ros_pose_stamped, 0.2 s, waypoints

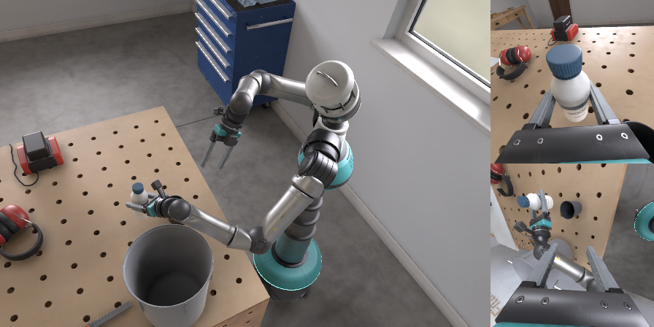R 351 231 1191, 23 41 -88, -69 -57 -45, 58. L 588 348 1025, 85 -22 -48, -31 -95 -10, 54. Camera 85 963 2094, 14 -64 -75, -95 -30 8
right_pose: {position: {x: 0.3505, y: 0.2309, z: 1.1907}, orientation: {x: -0.886, y: 0.395, z: -0.023, w: 0.243}}
right_gripper: {position: 0.0580}
left_pose: {position: {x: 0.5878, y: 0.3481, z: 1.0251}, orientation: {x: 0.844, y: -0.160, z: 0.510, w: 0.036}}
left_gripper: {position: 0.0540}

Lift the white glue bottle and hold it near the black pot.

right_pose: {position: {x: 0.3474, y: 0.2467, z: 1.1815}, orientation: {x: -0.867, y: 0.441, z: -0.019, w: 0.232}}
left_pose: {position: {x: 0.5457, y: 0.3366, z: 1.0566}, orientation: {x: 0.834, y: -0.230, z: 0.501, w: 0.033}}
left_gripper: {position: 0.0449}
